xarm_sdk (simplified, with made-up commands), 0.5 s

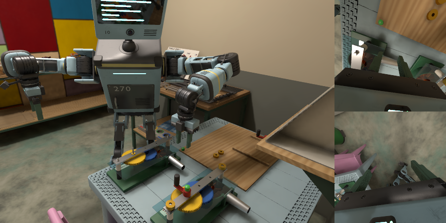R 393 -389 931, 1 0 -100, -81 -58 -1, 110. L 506 245 827, -1 -1 -100, 70 71 -1, 42. Base. Camera 1263 96 1308, -91 9 -40, 9 100 2
right.set_servo_cartesian([393.3, -388.9, 931.2, -179.6, -0.3, -54.4])
right.set_gripper_position(850)
left.set_servo_cartesian([505.5, 245.4, 827.4, -179.4, 0.1, 135.3])
left.set_gripper_position(324)
base.move(0.0, 0.0, 0.0)

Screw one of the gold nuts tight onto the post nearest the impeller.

right.set_servo_cartesian([393.4, -388.5, 931.5, -179.6, -0.4, -54.5])
left.set_servo_cartesian([489.0, 363.8, 796.1, -179.6, -0.2, 140.7])
base.move(-0.1, 0.1, 0.0)
